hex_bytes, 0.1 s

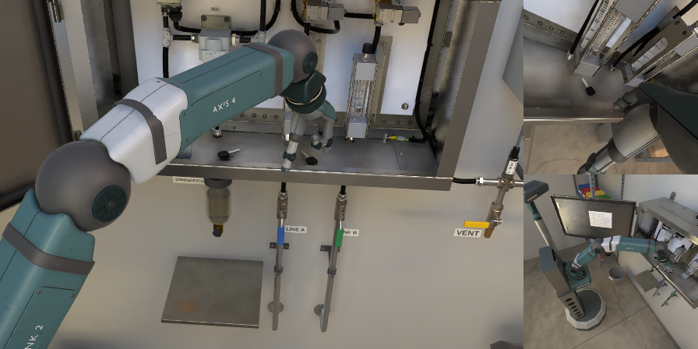R 98 509 826, -8 99 -8, 67 11 74, 71, tips 18 -11 124, 15 106 124, 6 43 76. Camera 584, 2 55 83, 100 -3 0

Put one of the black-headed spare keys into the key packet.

8008008008008008003FC800800800800800800800800800
